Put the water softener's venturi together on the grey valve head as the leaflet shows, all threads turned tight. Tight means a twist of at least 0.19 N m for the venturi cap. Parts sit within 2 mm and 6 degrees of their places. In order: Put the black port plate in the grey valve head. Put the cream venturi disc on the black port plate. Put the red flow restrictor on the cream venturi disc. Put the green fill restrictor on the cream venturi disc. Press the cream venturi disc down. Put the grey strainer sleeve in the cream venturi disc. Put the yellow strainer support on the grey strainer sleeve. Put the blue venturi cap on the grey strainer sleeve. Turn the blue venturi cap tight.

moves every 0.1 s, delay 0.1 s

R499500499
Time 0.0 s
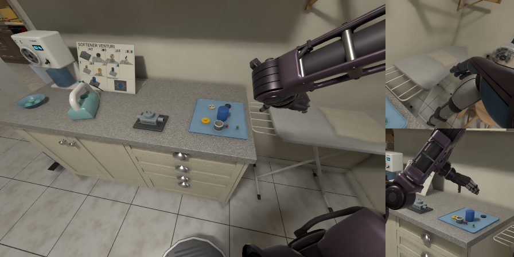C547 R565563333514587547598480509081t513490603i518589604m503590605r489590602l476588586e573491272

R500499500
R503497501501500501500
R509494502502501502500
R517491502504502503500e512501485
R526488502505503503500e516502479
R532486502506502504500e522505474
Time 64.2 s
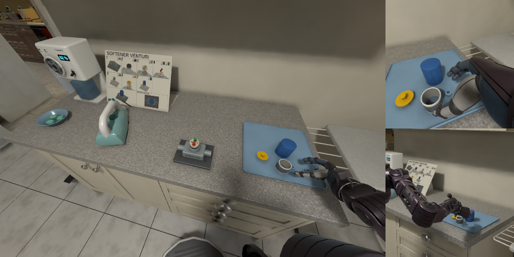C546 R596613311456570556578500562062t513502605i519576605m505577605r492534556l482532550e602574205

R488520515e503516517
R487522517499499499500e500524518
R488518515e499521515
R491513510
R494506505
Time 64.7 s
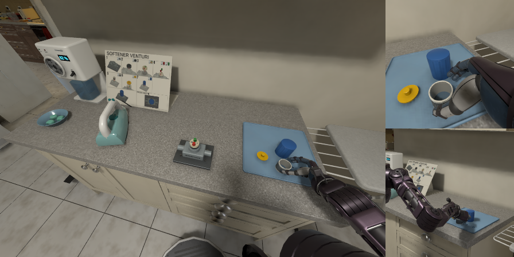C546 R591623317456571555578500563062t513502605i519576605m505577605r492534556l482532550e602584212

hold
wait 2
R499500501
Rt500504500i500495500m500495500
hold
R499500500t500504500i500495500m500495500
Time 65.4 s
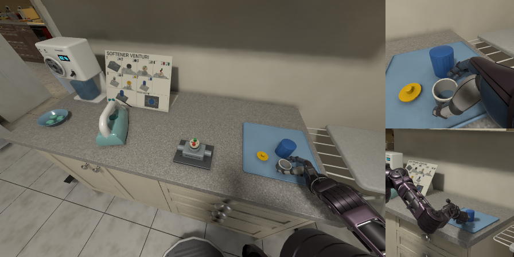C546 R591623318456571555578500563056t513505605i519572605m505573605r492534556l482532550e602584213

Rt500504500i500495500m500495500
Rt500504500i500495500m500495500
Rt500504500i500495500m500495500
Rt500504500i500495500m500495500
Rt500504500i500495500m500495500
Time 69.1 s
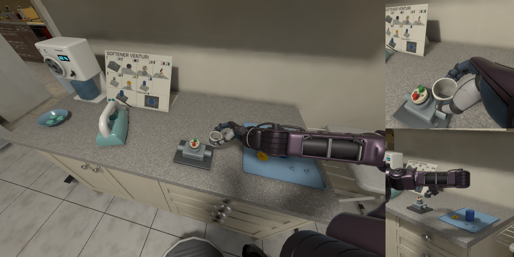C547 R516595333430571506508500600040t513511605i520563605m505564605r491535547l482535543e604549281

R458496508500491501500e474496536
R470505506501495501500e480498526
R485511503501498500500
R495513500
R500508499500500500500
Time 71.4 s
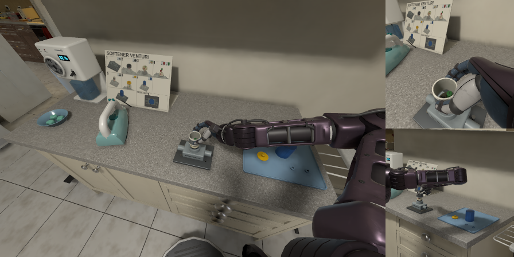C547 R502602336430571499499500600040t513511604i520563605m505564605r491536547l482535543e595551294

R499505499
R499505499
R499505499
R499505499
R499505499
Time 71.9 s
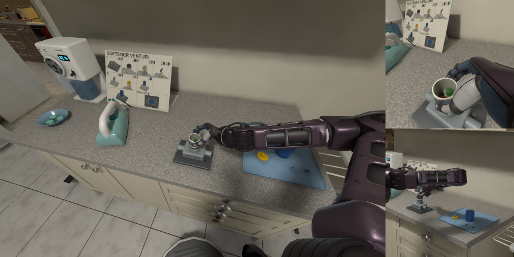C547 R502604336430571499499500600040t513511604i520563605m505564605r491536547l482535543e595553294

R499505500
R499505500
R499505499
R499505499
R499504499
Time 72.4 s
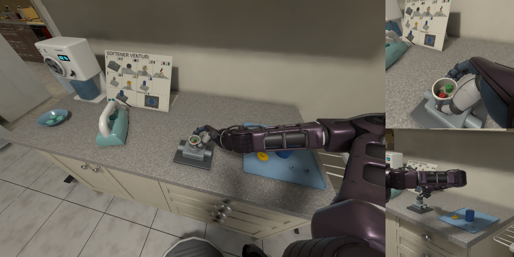C547 R502607336430571499499500600040t513511604i520563605m505564605r491536547l482535543e594555295

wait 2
Rt500512499i499493499m500495499
Rt500504500i500498500m500498500
Rt500499500i500501500m500501500
Rt500497500i500503500m500503500
Rt500495500i500505500m500505500
Rt499490500i500513500m500513500r500498502l500500502
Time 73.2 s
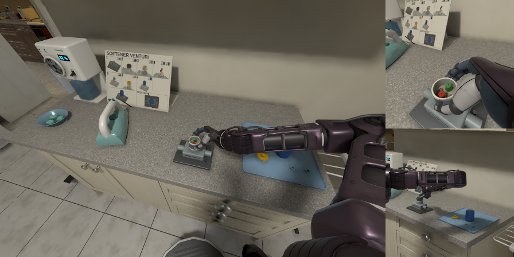C547 R502608335430571499499500600046t514508604i520566605m506566605r491536547l482535543e594555295

R499499500t499494500i500510500m500510500r500499503l500499503
Rr500498506l501498505
Rl500499503
Rr500500503l500500503
R499498499r500500502l500500501
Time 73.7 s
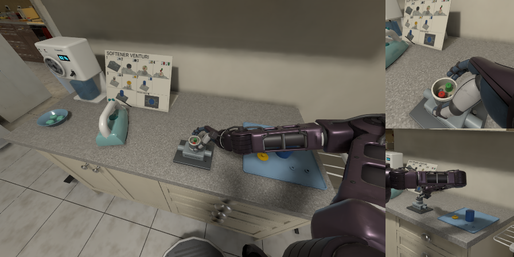C547 R502608336430571499499500600062t513502604i520576605m506576605r491534553l482533548e594555295

R501492499r500500502l500500501
R503484499l500500501
R506478499
R509477499l501500501
R509481499e510486488
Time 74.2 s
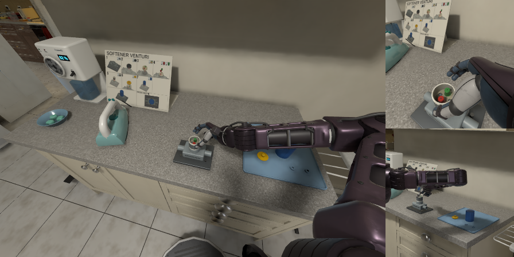C547 R505600336430571499499500600062t513502604i520576605m506576605r491534555l482533549e597551291

R507486499
R503492500
hold
hold
hold
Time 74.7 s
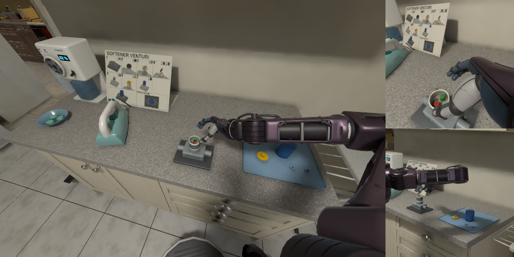C547 R507596336430571499499500600062t513502604i520576605m506576605r491534555l482533550e599548289

R499500499
hold
Rt500499500i499502500m499495499
Rt500495500i497506500m498479492
Rt500491499i494510499m499466477
Rt500490499i494510498m500468464
Rt500492499m502481470
Ri498503499m501493483
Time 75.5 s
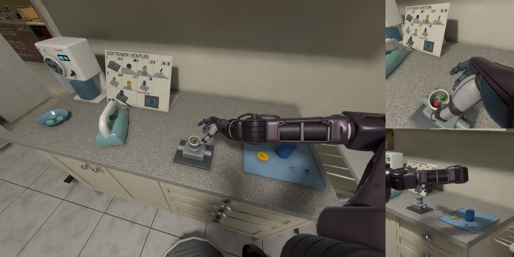C547 R507596336430571499499500600060t512491603i514588604m505538571r491534555l482533550e599548289

Rm500498494
Rm500499495
Rm500500496
hold
hold
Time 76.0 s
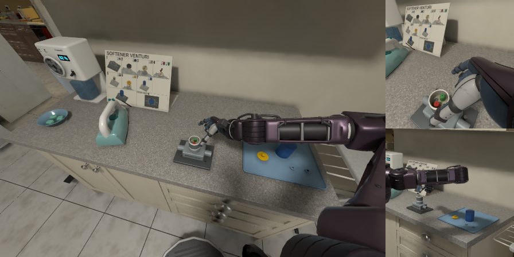C547 R507596336430571499499500600061t512489603i513589604m505536563r491534555l482533550e599548289

hold
R507498498500501500500t500512502i500482502
R517497497500503499500
R531499494500507499500t500513501i500485501
R541503492500510498500t500510500i500489500
R549506490500514497500t500509500i500489500
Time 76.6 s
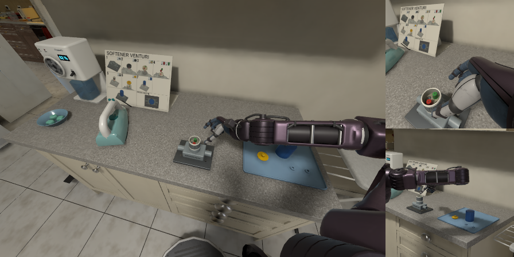C547 R517596334430572504506500600039t513502605i513571606m505537563r491534555l482533550e606551278

R553507489499517496500t500510500i500489500
R555508489499519496500t500509500i500494500
R554509489499519496500t500508500i500494500
R554509490499520496500t500509500
R554508490498520496500t500502499i500495499
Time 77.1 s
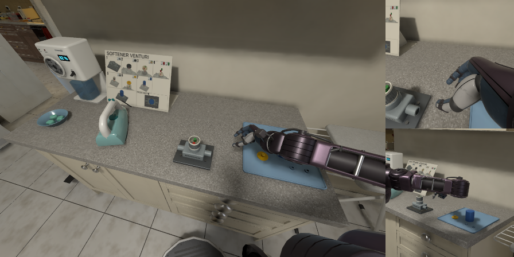C546 R549600329441576526540500591018t513517605i513558606m505536562r491534555l482533550e614559251

R553508491498520497500t500507498i500491498m500500499r500500499l500500499
R553509491498519497500t500503499i500497499m501500500r501500500l500500501e499509460
R551510492498516497500t500509499i500494499m500500499r500500499l500500499e497508465
R547511493498513497500t501512498i501492498m500500497r500500497l500500498e497505470
R534515496498509498500t500500501i500501500m500500501r500500501l500500501
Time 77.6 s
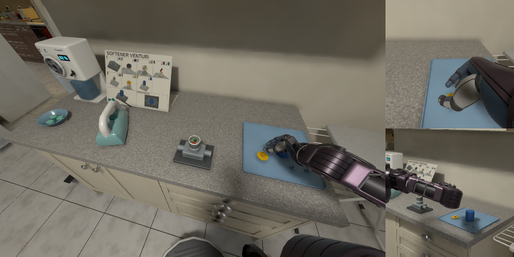C546 R576605325455580540566500575004t513526603i513549604m505536561r492534554l482533549e614563232

R520519500499505499500i499507501l500500501
R507518503i499509502m500500502r500500502
R499514504
R497507502
hold
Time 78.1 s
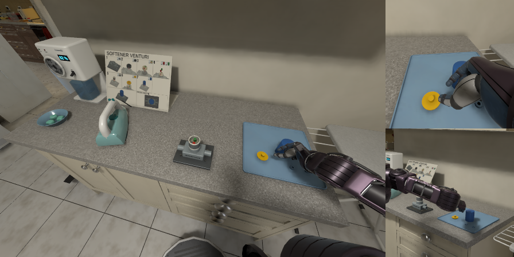C546 R582613326457581541569500572011t513523605i513556605m505536563r492534555l482533550e613564231

R499500500500501500500
hold
hold
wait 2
R498500501
hold
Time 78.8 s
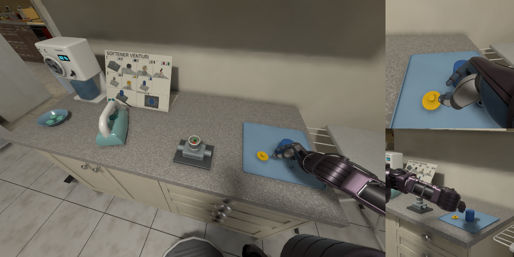C546 R581613326458581541570500572011t513523605i513556605m505536562r492534555l482533550e613564232

hold
R499500501
hold
hold
R495507504
R490514509
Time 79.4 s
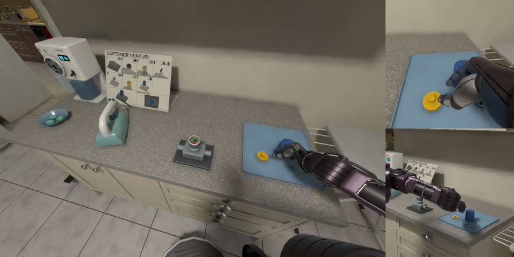C546 R580615327458581541570500572011t513523605i513556605m505536562r492534555l482533550e614565233

R487521512500500499500e503493530
R487525512e503488535
R489523509e501491531
R493516505e500495520
R497508501
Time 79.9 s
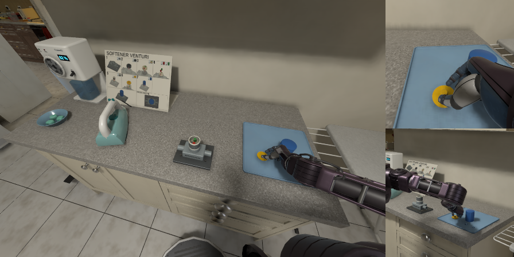C547 R576625331458581541570500572011t513523605i513556605m505536562r492534555l482533550e614561248

R499502500
hold
hold
Rt499506500i500495500
hold
Ri500495500
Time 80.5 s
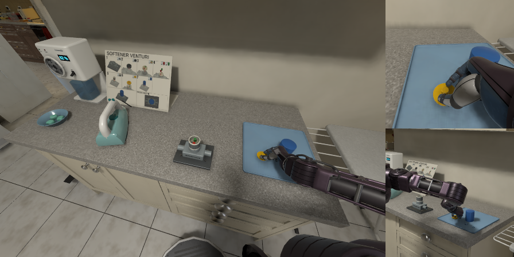C546 R576625332458581541570500572006t514526605i513553606m505536562r492534555l482533550e614561249

Rt499501499i501494500
hold
Rt499507498i501495498
Rt500514496i501491496m500500498r500500498l500500498
Rt501519494i502487494m500500497
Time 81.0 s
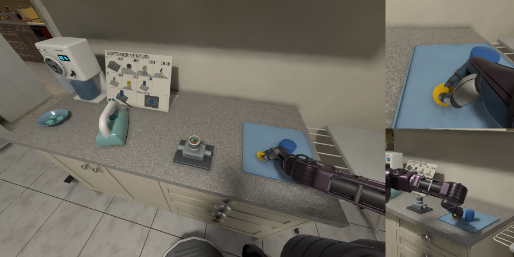C546 R576625332458581541570500572003t514527604i513550605m505536562r492534555l482533549e614561249

Rt500515496i502489496r500500497l501500498
Rt500509498i501493498m500500497l501501498
Rt500507498i501494498m500500497r500500498
Rr500500498l500500498
Rm500500497r500500498l500500498
R497496500r500500498
R494488501500498500500e501495498
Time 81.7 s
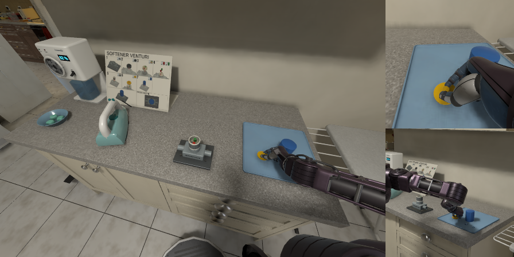C546 R576625332458581541570500572003t514529604i514551605m505537556r492534550l482534545e614561248

R484480502500495500500e501490503
R468475502500492500500t500506498m500501499r500501499e500490511
R455474503500489500500
R448475504500485500500t501507498i501492498
R445477504500482500500t501509497i501491497r499501499l500501499
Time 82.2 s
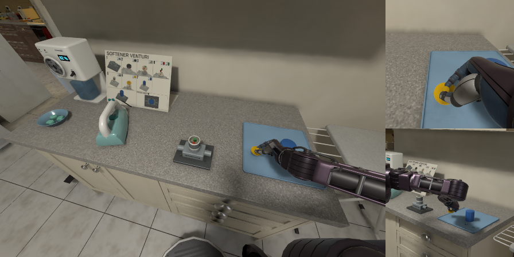C546 R562614332453581535560500580003t514528604i514551605m505537555r492535549l482534545e614557256

R444478504500481500500t501511497i501490497m500500499
R444479504500481500500t501512496i501488496r500501498
R443479504500480500500t502513496i502487495m500500498l500500499
R443479504500480500500t502515495i503485494r500501499
R444479504500481501500e479487540
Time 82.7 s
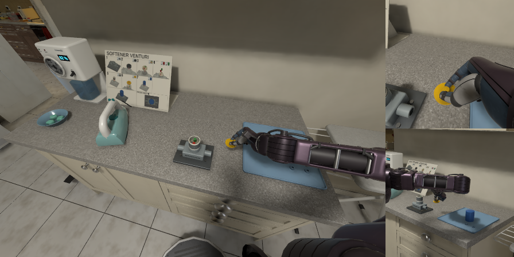C547 R529602334444581515525500597003t514529604i513550605m506538553r492536547l482535543e607554276

R445480503500483501500e475482541
R446481503500485500500e473483540
R454488503500489500500e473488534
R464498502500493500500t501513495i501488495e476496527
R478507500500496500500t501512496i500489496e486503516
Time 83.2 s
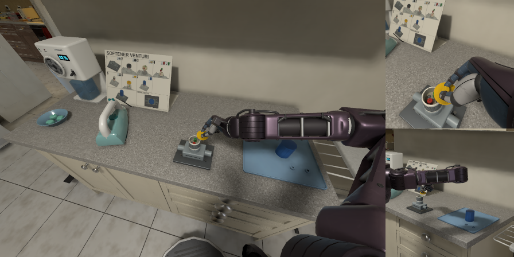C547 R506595335442581502503500600002t514529604i514550605m506538553r491536547l482535543e594547295

R491512499t501507498i500493498e494506507
R498510499t501506498i501494498m500500501
R500506499r500500501l500500501
R499502499m500500502
Rr500499501
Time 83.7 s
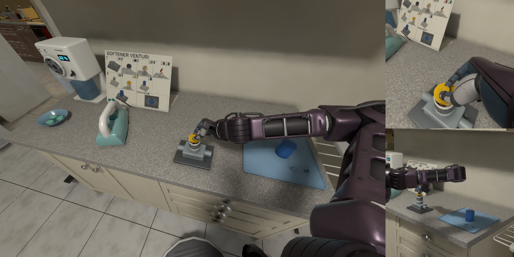C547 R502599335441581500501500600003t515528604i513551605m506538553r491536548l482535543e592549297

hold
hold
hold
R500499499
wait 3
R499501499
R498502499
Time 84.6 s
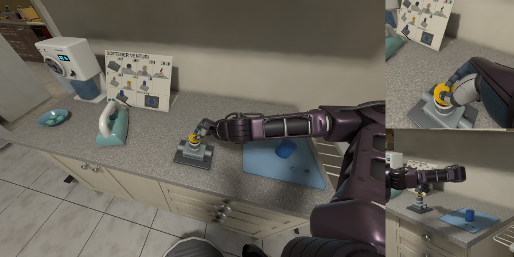C547 R502599335441581500501500600003t515528604i513551605m506537554r492535548l481535544e592549297

R498503499
R499504499
R499504499
R499504499
R499503499
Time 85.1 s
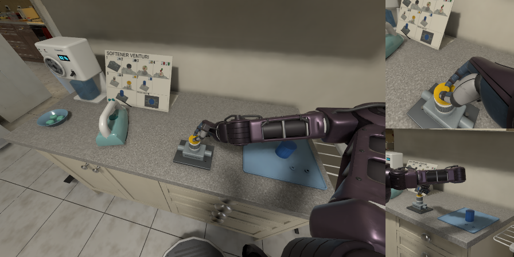C547 R502602335441581500501500600003t515528604i513551605m506537554r492535548l481535544e592550297

hold
hold
Rt500505499i501495499
R499499499t500502500i500498500
Rt500499500i500501500
Rt500497500i499503500
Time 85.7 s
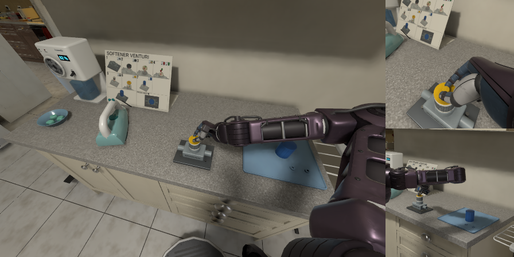C547 R502602335441581500501500600004t514528605i513552606m506538554r492535548l481535544e592550297

Rt500496500i500504500
R499498499i500503500
R500491499m500500502r500500502l500500501
R502484499t499498500m500499504l500500502
R505478499i500501500m500500504r500498503l501498504
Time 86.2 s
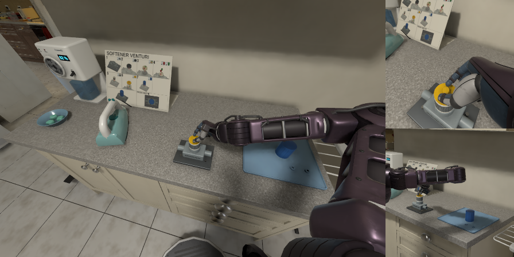C547 R503598335442581500501500600010t514524605i513555605m506537556r492535550l481535545e593549296

R508475499m500499505r500498503l500499503
R508479499t499499500m500500504r500499503
R506486499m500499503l500500501
R502493500t499500500m500500502r500500502l501500501
Rr500500502
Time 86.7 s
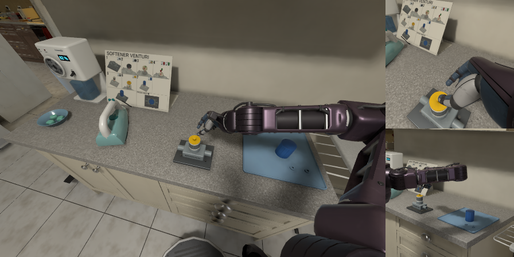C547 R506590335441581500501500600011t513522605i513556605m506536562r492534553l481533548e596545292

Rl500500501
Rl500500501
hold
Rt500497501i500505501m499500504
Rt500487502i501516502m499503518
Rt500475500i504526500m498521535
Rt500472498i506526498m499542538
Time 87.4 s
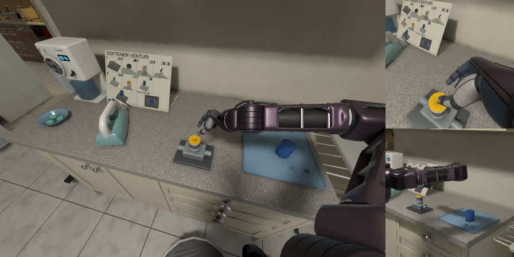C547 R506589335441581500501500600024t512515606i514566607m505537574r492534555l482533550e596545292

Rt500478497i505518497m500549524
Ri504509498m502531508l500499501
Rm502518500
Ri501501500
hold
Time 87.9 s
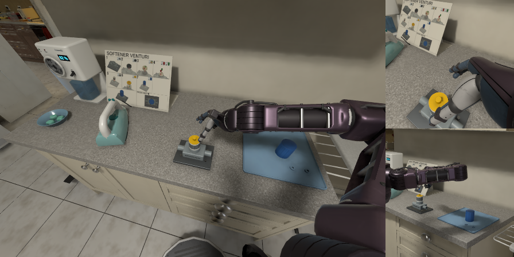C547 R506589335441581500501500600081t512490603i520589604m505587605r492534555l482533550e596545292

R500499499t500507501i500495501m500495500
R507497499500500499500i500493501m500495500
R518496499501500498500m500495500e511497484
R533497499503502495500t500503501i500499500m500499500
R545500499506504492500t500501500i500499500m500497500
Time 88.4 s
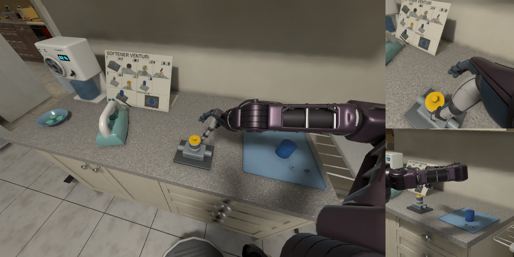C547 R512588335443582501501499600074t512496604i520582605m505584605r492534555l482532550e601545286

R553503499510506491500m500498500
R556504498513508492500i500499500
R558505498514508494500t500499500
R557505498514506495500
R558506499512504495500
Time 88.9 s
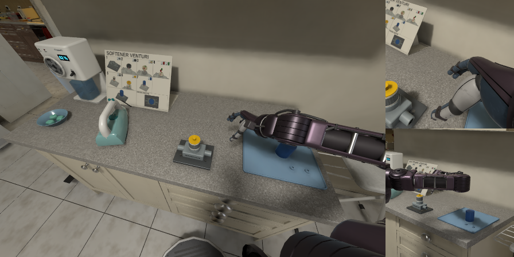C547 R541590336455586524511478597073t513497604i520582605m505583605r492534555l482532550e613556259

R557506500509503494500e506517447
R557505501503501492500e502510459
R557505502498500489500
R557504504490499484500
R556504505482498480500
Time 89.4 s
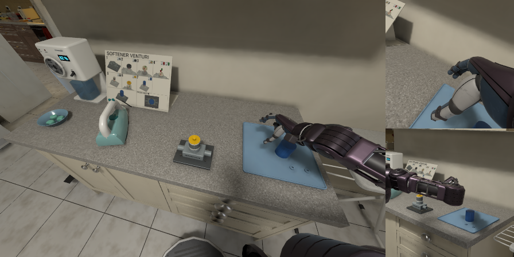C546 R575594336472592529509472596073t513496605i520582605m505583605r492534555l482532550e615559241

R552505505478498479500
R547507504479498481500
R536512502486499486500e499498514
R524516501493500491500e499502508
R512516500
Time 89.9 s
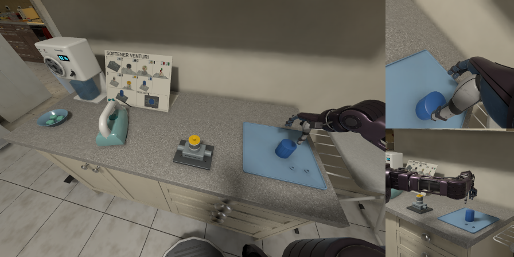C547 R598599337498600501502499600073t513496605i520582605m505582605r492534555l482532550e615555248

R503514500499500498500
R499509500
hold
hold
hold
